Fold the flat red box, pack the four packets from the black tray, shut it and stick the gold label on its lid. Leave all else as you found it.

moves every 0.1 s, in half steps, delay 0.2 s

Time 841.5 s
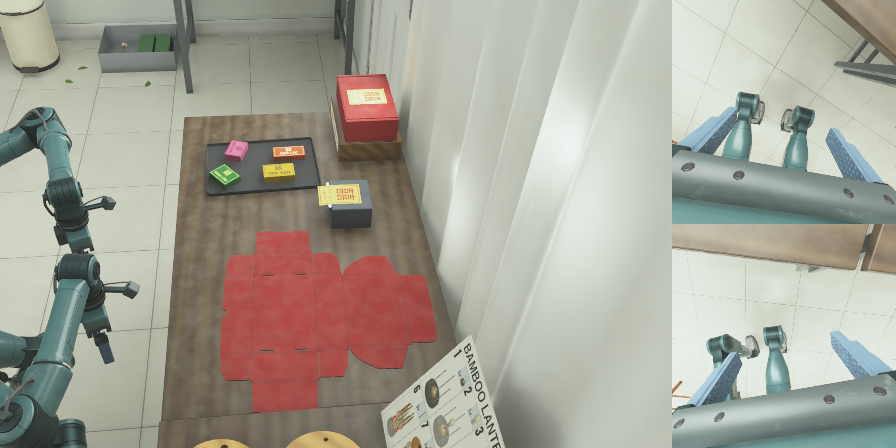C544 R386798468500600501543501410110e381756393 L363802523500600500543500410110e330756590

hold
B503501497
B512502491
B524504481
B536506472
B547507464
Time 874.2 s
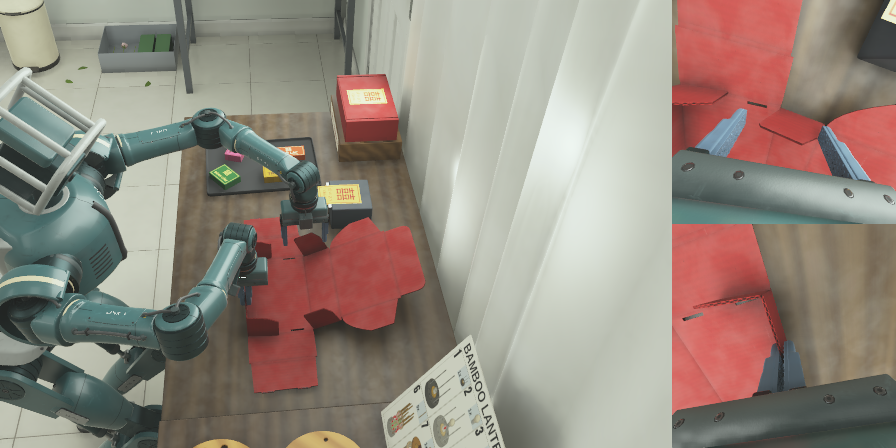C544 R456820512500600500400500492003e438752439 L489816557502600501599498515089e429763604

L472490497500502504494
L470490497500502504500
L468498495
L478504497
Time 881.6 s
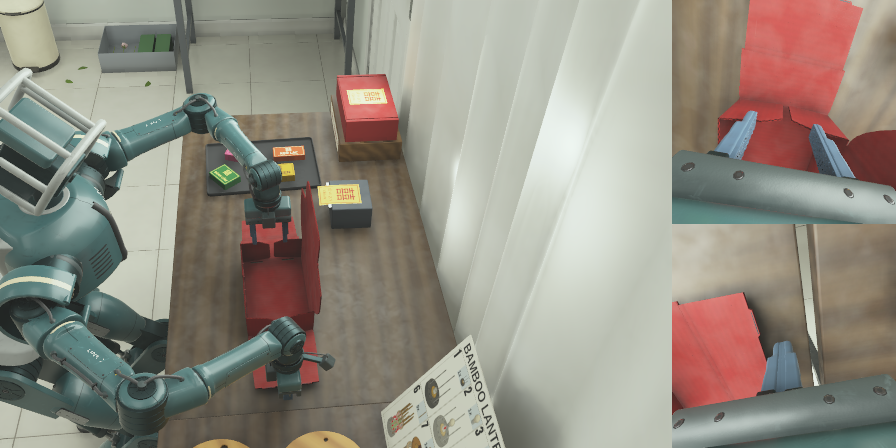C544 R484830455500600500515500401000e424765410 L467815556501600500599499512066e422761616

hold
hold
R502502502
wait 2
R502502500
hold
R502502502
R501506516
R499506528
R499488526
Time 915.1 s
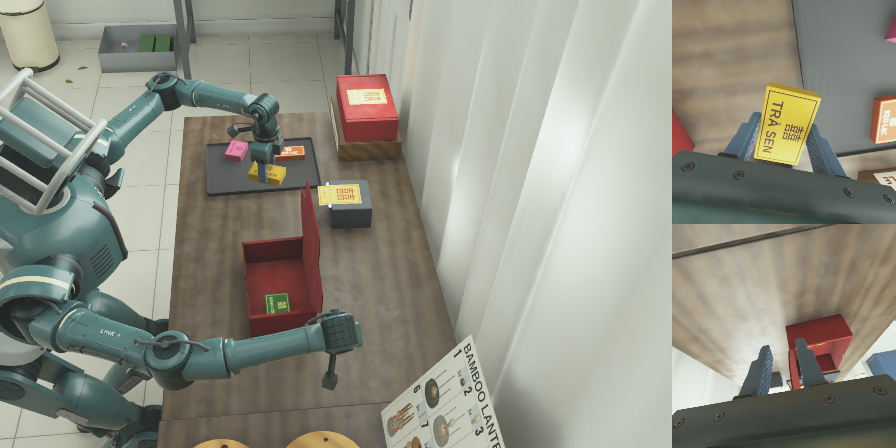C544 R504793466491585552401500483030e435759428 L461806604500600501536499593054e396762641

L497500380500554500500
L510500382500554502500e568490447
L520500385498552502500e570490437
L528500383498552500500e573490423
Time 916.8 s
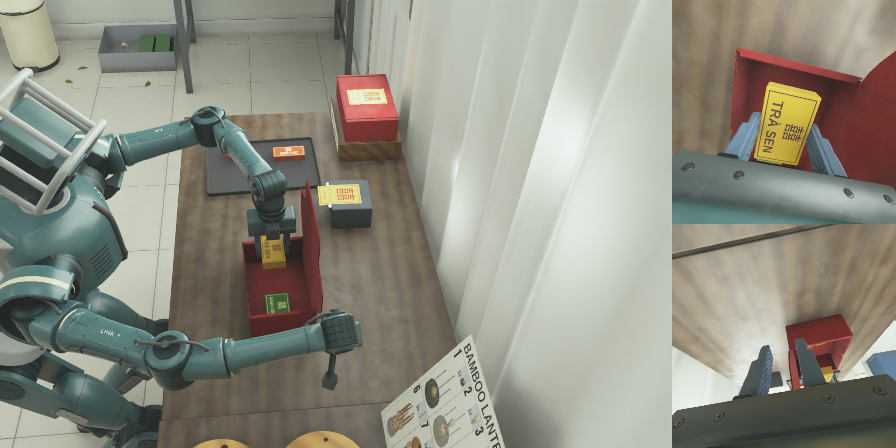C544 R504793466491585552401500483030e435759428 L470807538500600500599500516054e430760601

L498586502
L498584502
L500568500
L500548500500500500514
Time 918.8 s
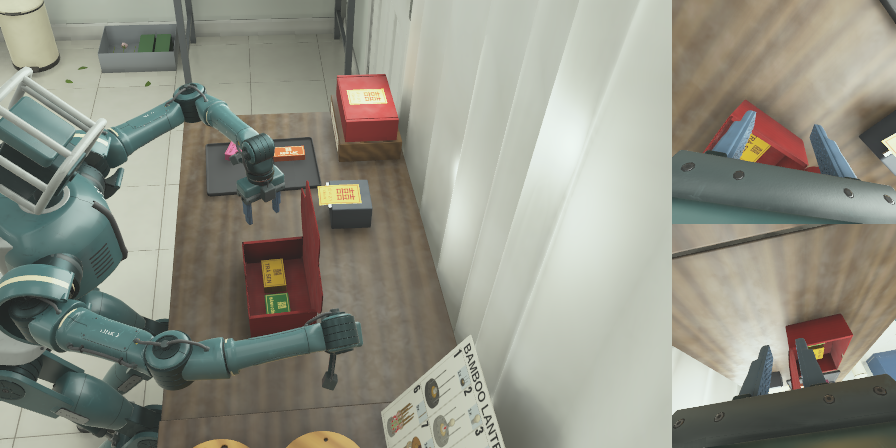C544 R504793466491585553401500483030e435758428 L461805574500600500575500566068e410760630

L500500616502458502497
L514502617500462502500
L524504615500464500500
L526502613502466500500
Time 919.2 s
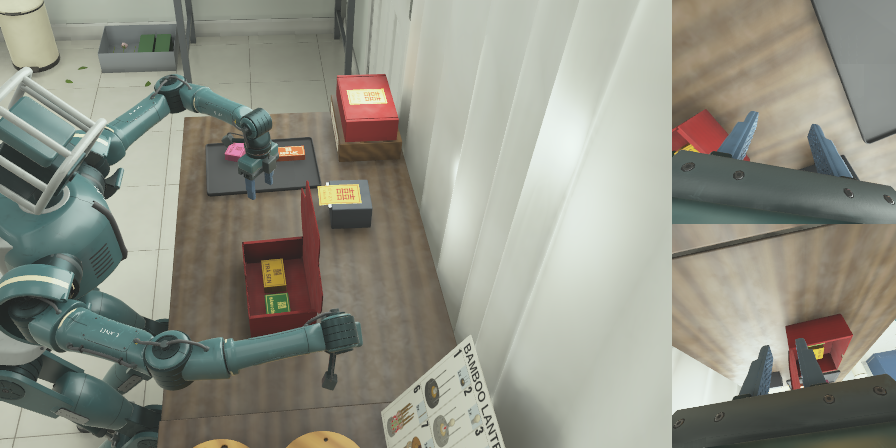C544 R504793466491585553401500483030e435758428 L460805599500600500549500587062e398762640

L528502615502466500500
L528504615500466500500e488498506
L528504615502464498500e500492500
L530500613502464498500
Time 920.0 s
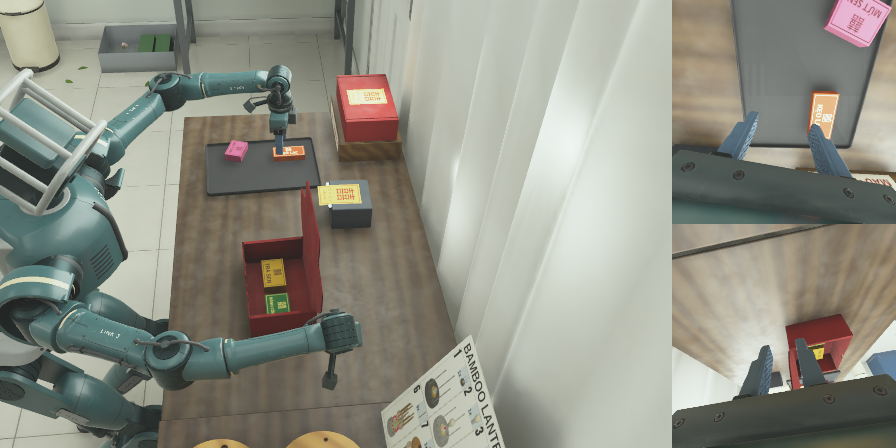C544 R504793466491585552401500483030e435759428 L471807648499600500499500600062e398762640

L516550555502484498500
L507556518
L504538500
hold
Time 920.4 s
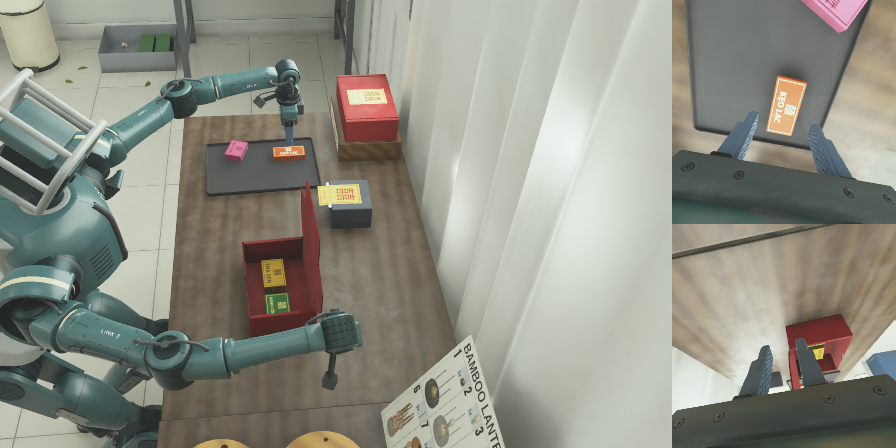C544 R504793466491585552401500483030e435759428 L475816660500600500486500599062e404765636

hold
hold
L500526500
L498552502
L498558502
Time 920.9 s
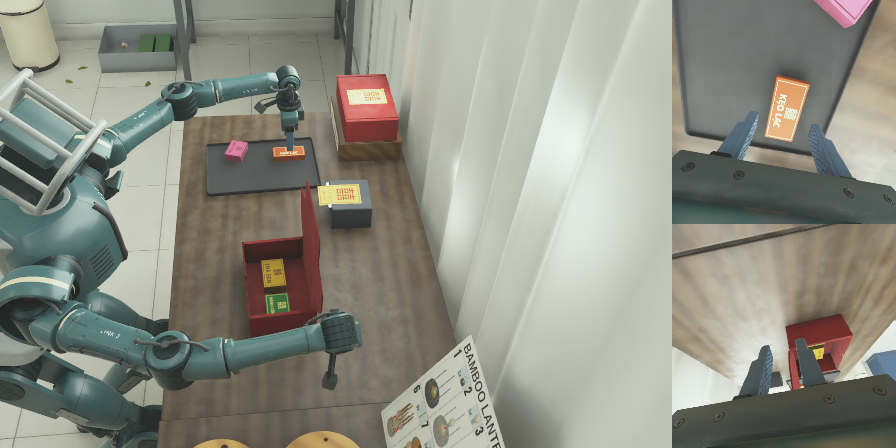C544 R504793466491585552401500483030e435759428 L475818660500600500486500599062e403767636

L500546500500500500497
L500524498
L500508500
L500500500500500500497
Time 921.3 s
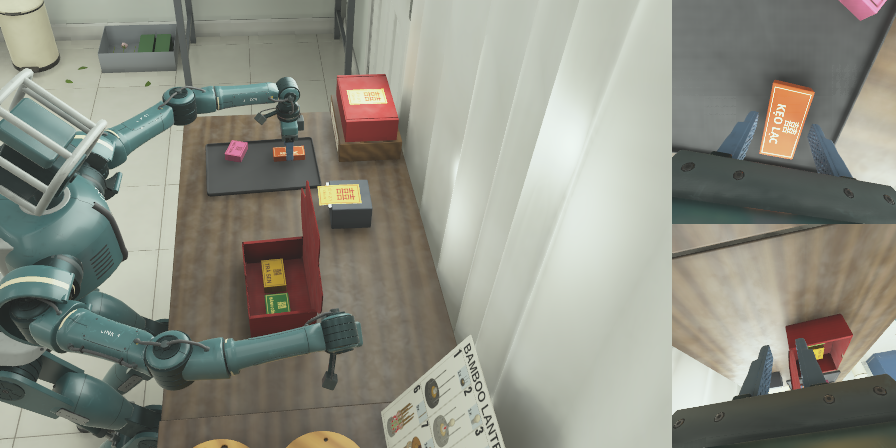C544 R504793466491585552401500483030e435759428 L474829661500600500486500599059e403771636

hold
L500500500500500500497
hold
L500500500500500500497
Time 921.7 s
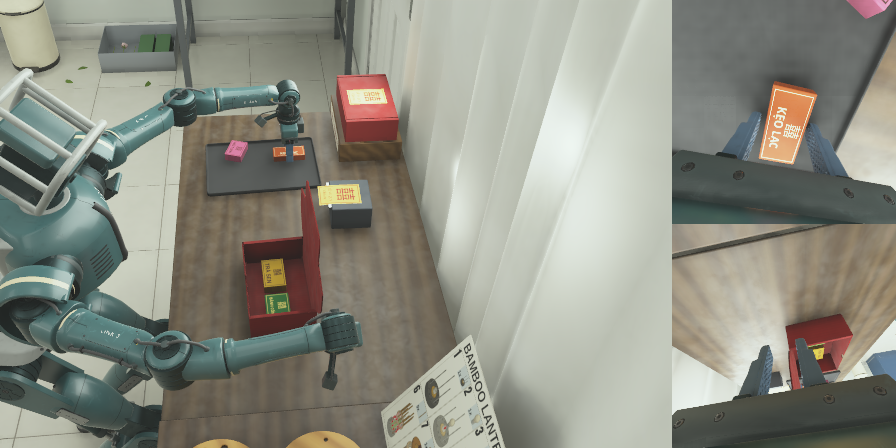C544 R504793466491585552401500483030e435759428 L474829661500600500486500599053e403771636

hold
L500500500500500500497
hold
L500500500500500500497
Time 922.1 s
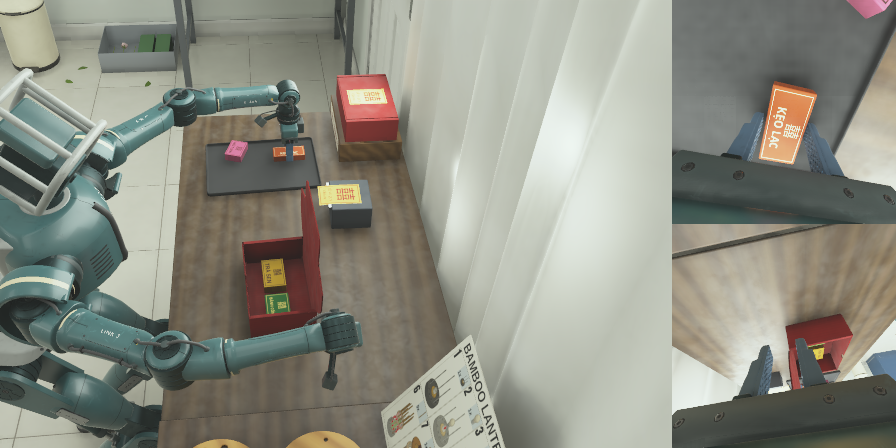C544 R504793466491585552401500483030e435759428 L474829661500600500486500599047e403771636

hold
L500500500500500500497
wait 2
L500494500
L500464500
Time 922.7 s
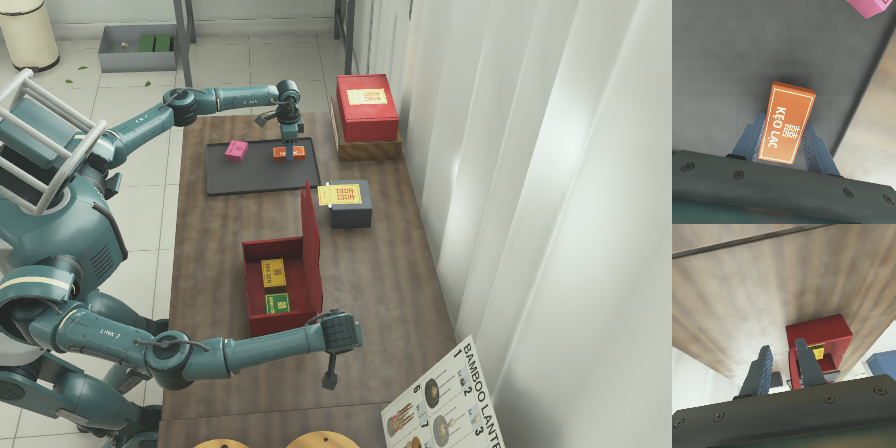C544 R504793466491585552401500483030e435759428 L474829661500600500486500599044e403771636

L500428498
L497404482498504500500
L491404462498512500500
L483432431500522500500
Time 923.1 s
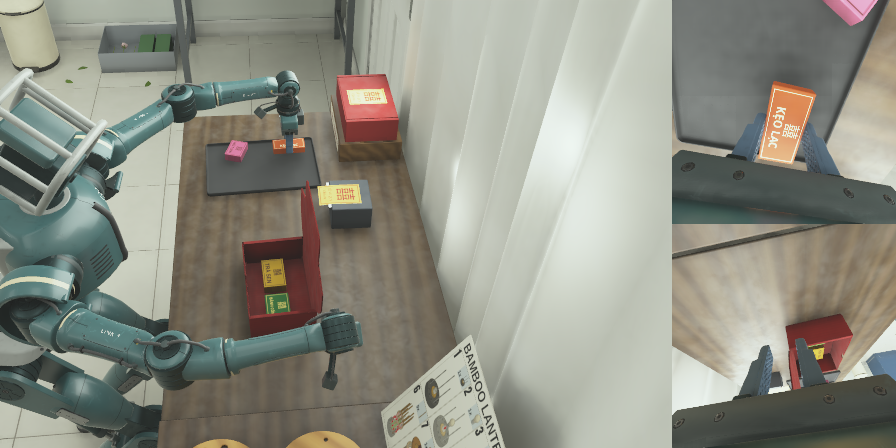C544 R504793466491585552401500483030e435759428 L474816659500600500487500599044e402766637

L476466403500530500500
L472488387500534500500
L472498385500534502500e475496513
L472502381498536502500
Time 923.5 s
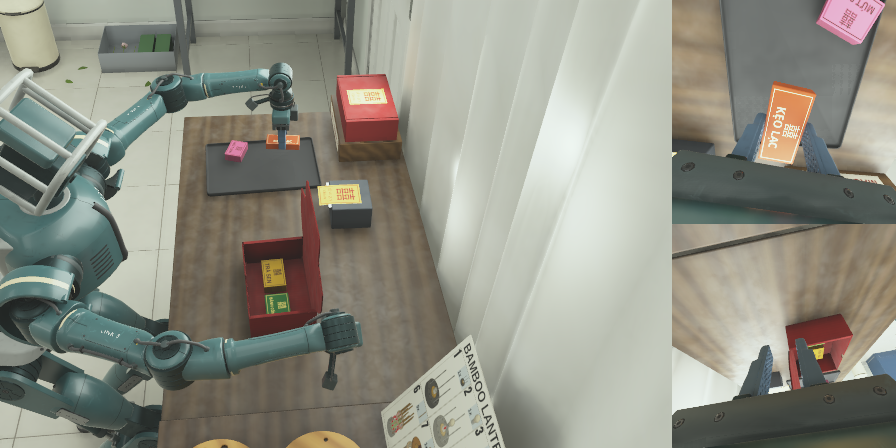C544 R504793466491585552401500483030e435759428 L470807641501600501507499600044e395763641

L472502383498536502500
L470502381498536500500
L472500381498534500500
L474500381498534502500
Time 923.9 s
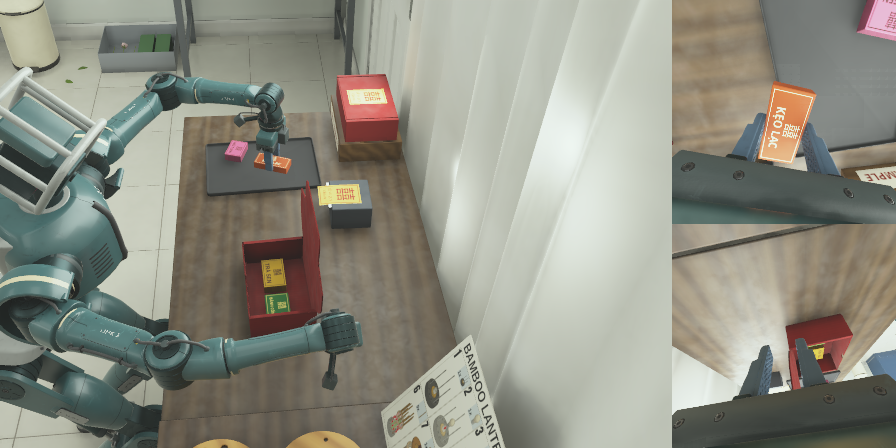C544 R504793466491585552401500483030e435758428 L464807616500600501533499594044e394763642

L476500381498536502500
L484500381498536500500e543492472
L494500382500536500500e556488460
L508500382500536502500e568488445
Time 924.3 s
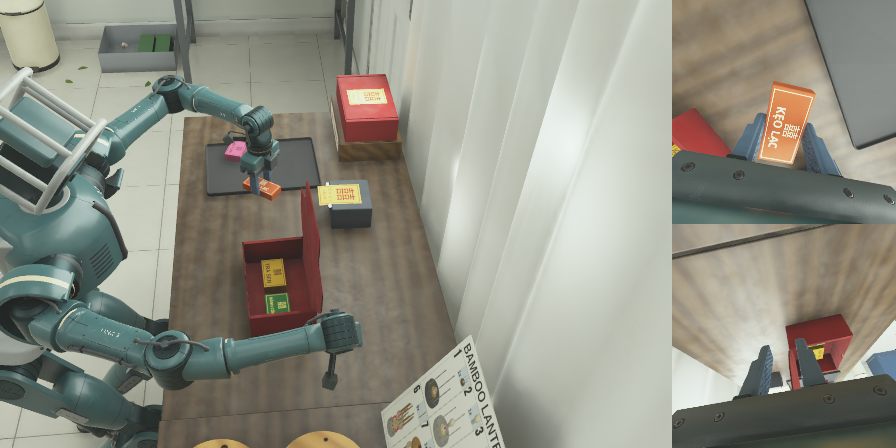C544 R504793466491585552401500483030e435758428 L459807590501600500556500583044e401762638

L518500383498536502500
L524500385498534500500
L526500383500534498500
L528500385500534498500
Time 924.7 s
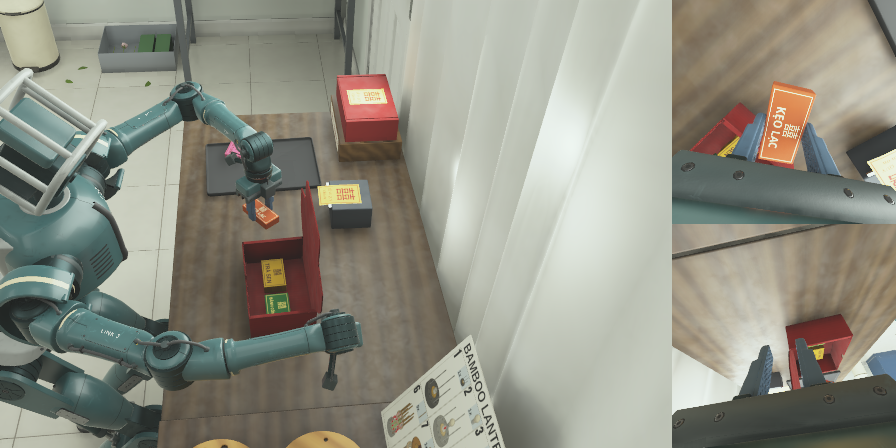C544 R504793466491585552401500483030e435759428 L462807565500600500576500565044e416760624

L528500387498534500500
L528498385498536500500
L528498383500536500500
L526500387500534498500
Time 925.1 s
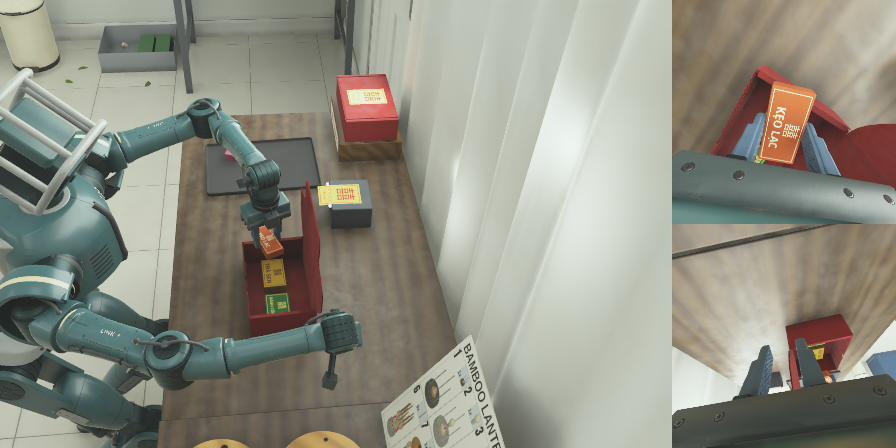C544 R504793466491585552401500483030e435759428 L468807541500600500590500543044e428760604

L524500395500530498500
L521500411500526498500
L519500431500522500500
L511500462498512500500
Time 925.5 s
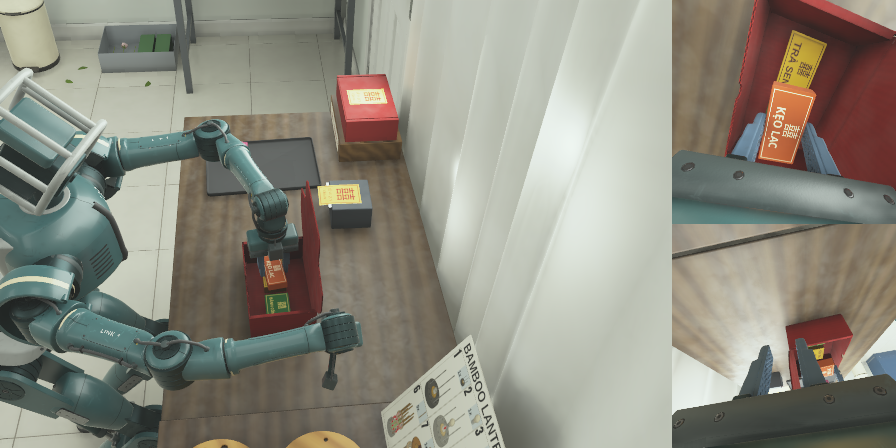C544 R504793466491585552401500483030e435759428 L473807518500600501598500521044e434759582

hold
hold
hold
L500526500
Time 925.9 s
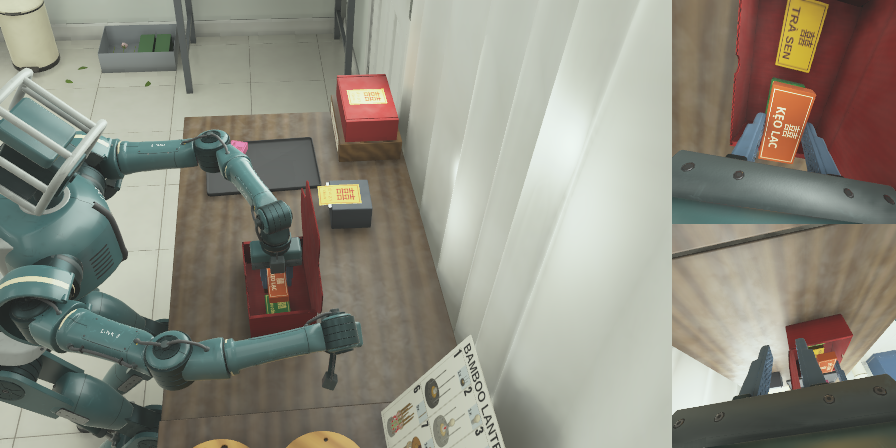C544 R504793466491585552401500483030e435759428 L474807513500600500599500516044e435759577

L500554500
L500566500
L500560500
L500550500
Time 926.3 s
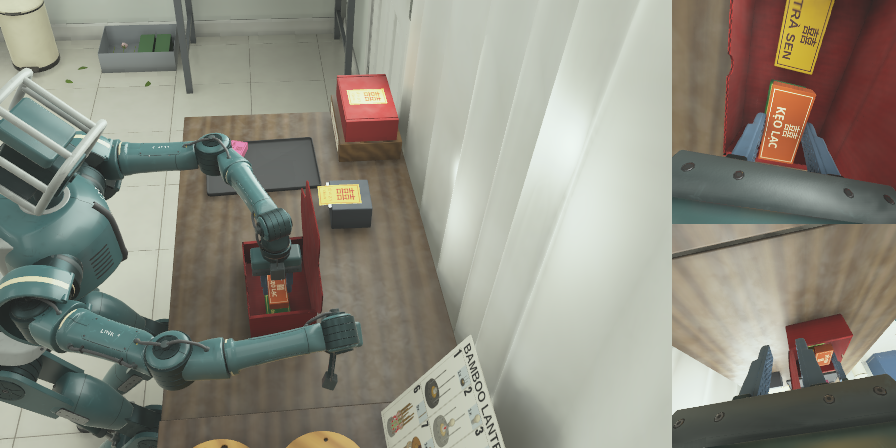C544 R504793466491585552401500483030e435759428 L474816513500600500599500516044e435764577

L500538502500500500514
L500518502
L500506500
hold
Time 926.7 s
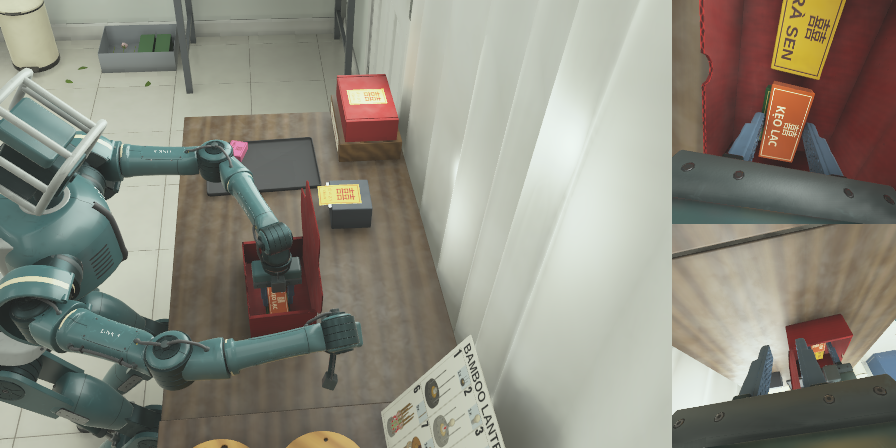C544 R504793466491585552401500483030e435759428 L474824513500600500599500516058e435768578

L500494498
L500460500
L498426506500500500508
L491414532500502500500
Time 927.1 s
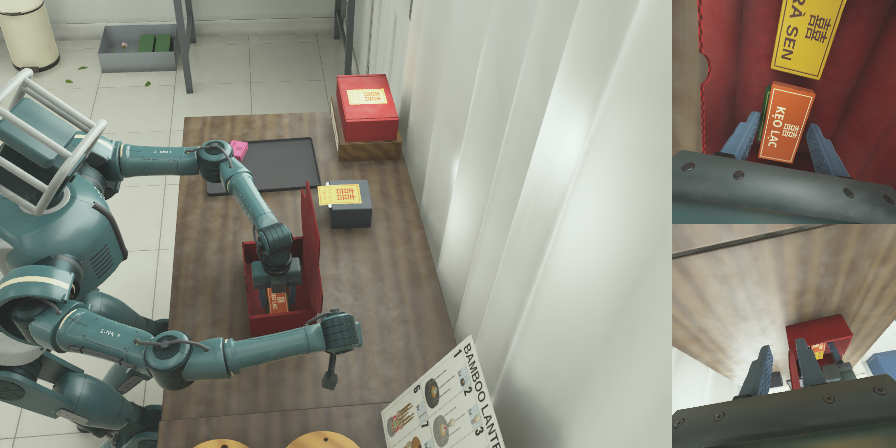C544 R504793466491585552401500483030e435759428 L474821513500600500599500516058e435767577

L484422559500506500500
L477452591500508500500
L470484611500508500500
L467500621500508502500
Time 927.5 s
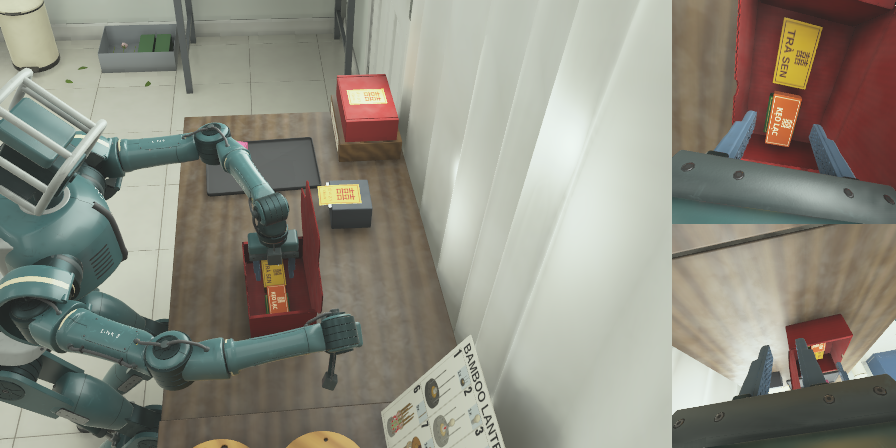C544 R504793466491585553401500483030e435759428 L471805524500600500599500512066e433759589

L467504621500510502500e454500612
L467504621502510502500
L467502621502510500500
L467502619500510500500
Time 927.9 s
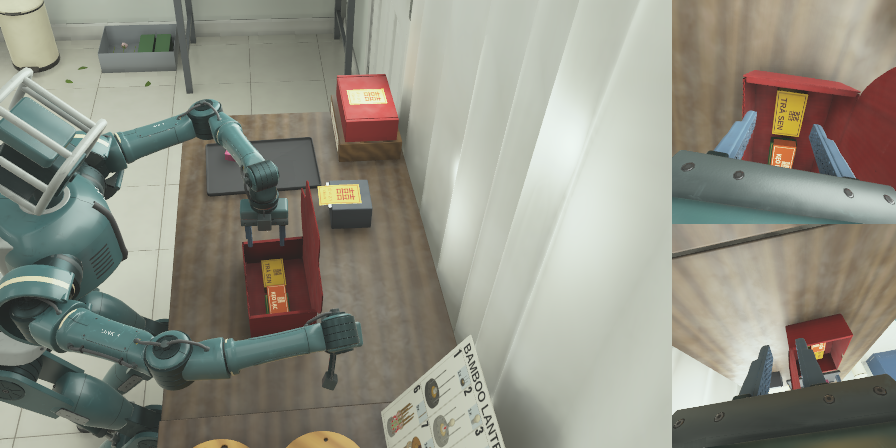C544 R504793466491585553401500483030e435758428 L464805551500600500600500505066e423759614

L467502621500510502500
L469502619500510502500
L469502621502510502500
L467502619502508500500
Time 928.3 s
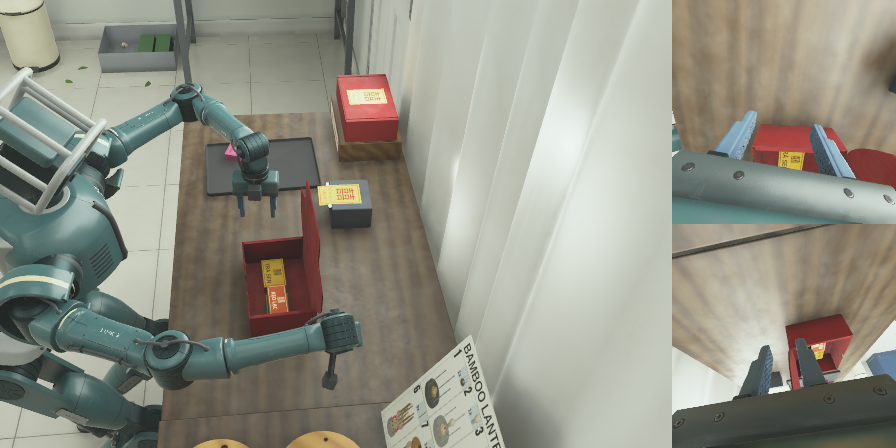C544 R504793466491585553401500483030e435759428 L457806576500600499600500498066e407762633

L467502621500508500500
L467502621500510502500
L469502621500510502500
L469502619502510500500
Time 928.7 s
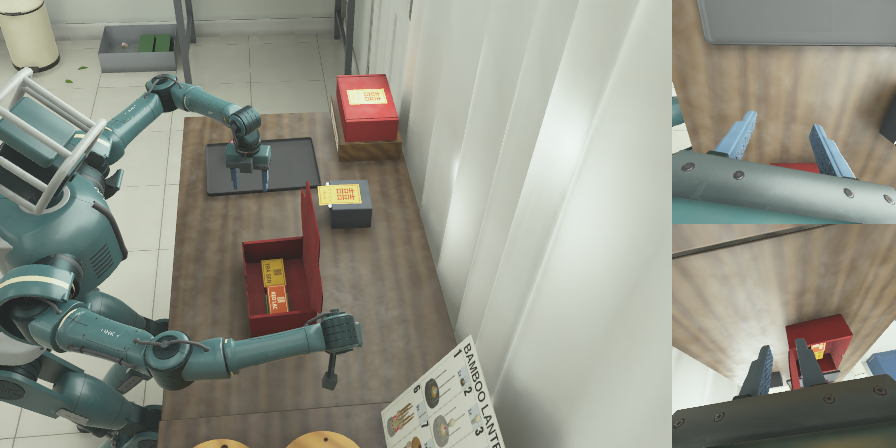C544 R504793466491585553401500483030e435759428 L450806602500600499600500491066e389764644

L467502621502510500500
L467502621500510500500
L469502621500508500500
L469502619502508500500
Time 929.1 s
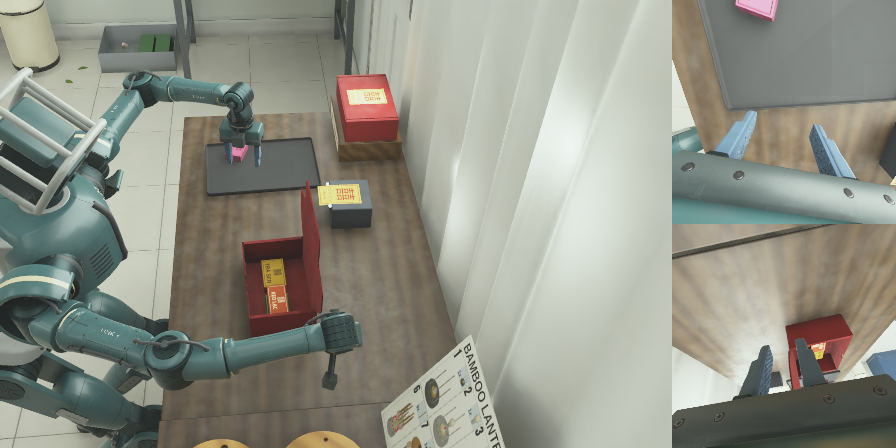C544 R504793466491585553401500483030e435758428 L444807628500600499599500484066e373766650

L467504619502510500500
L470516611500510500500
L474530599500508500500
L484550561
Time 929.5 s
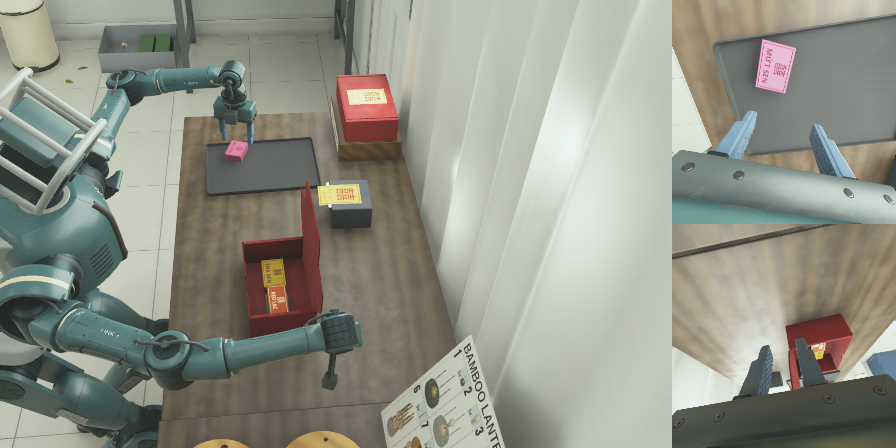C544 R504793466491585553401500483030e435758428 L437808653500600499597500477066e363767651

L495558522502502500500
L500540502
hold
hold
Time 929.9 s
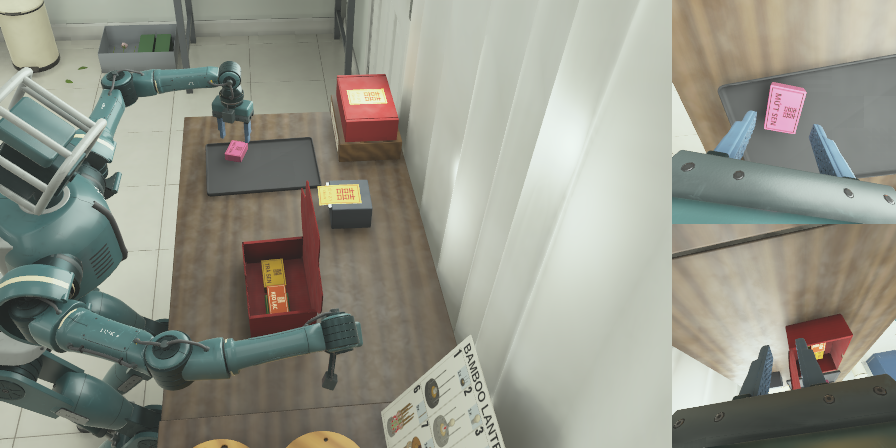C544 R504793466491585552401500483030e435758428 L435818662500600500597500475066e360768651

hold
L500526502500496500500
L500550504500494500500
L500556504500494500500
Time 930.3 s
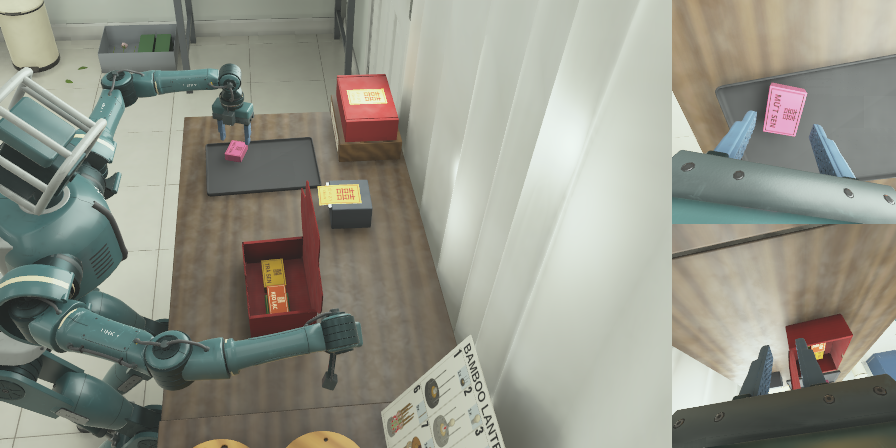C544 R504793466491585552401500483030e435758428 L435820661500600500597500476066e360768651

L500544502500498500497
L500524500
L500508500500500500497
hold
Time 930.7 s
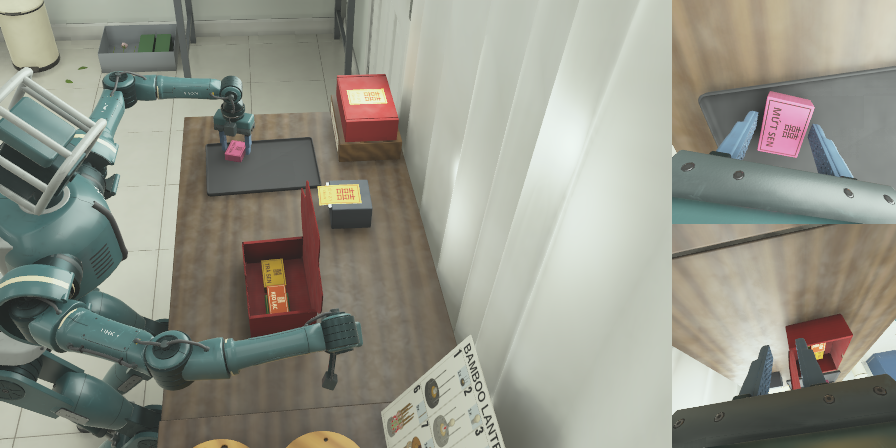C544 R504793466491585552401500483030e435758428 L435829662500600500598500478063e361769651

L500500500500500498497
hold
L500500500500500500497
hold
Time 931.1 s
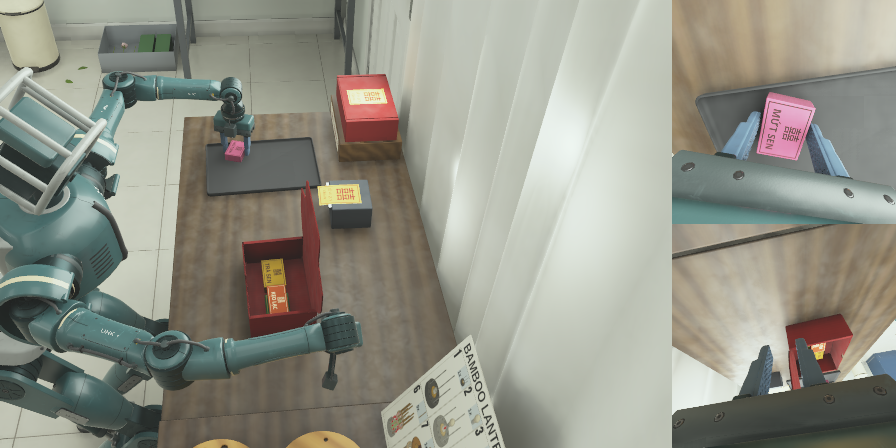C544 R504793466491585552401500483030e435758428 L435829662500600500598499479057e360769651

L500498500500500500497
hold
L500500500500500500497
hold
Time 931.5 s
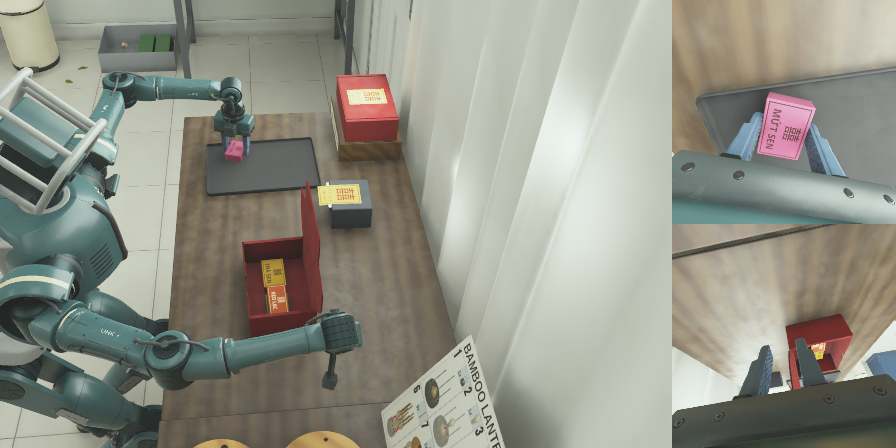C544 R504793466491585552401500483030e435758428 L435829662500600500598500479051e360769651

L500500500500500500497
hold
L500494500
L502464500
L502430496
L505406480500498500500
